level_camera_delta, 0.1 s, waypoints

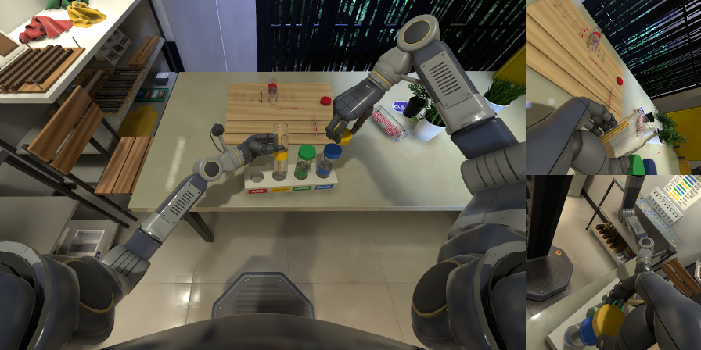R 220 407 391, 0 100 0, -91 0 -42, 43, tips 15 13 124, 24 69 125, 6 73 125, -10 43 56, -22 41 51. L 50 485 429, 100 0 6, 5 -39 -92, 41, tips 15 -18 124, 21 -74 125, 4 -74 126, -12 -74 122, -26 -70 109. Base. Head 0 57. Camera 669, 0 84 54, 100 0 0

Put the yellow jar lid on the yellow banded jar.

R500500500500500500486t502530494i498486497m500487496r500499500l500500500 L500509500500500500485t502462487i500521495m501512497r500507499l500501500 B500500500 E500499
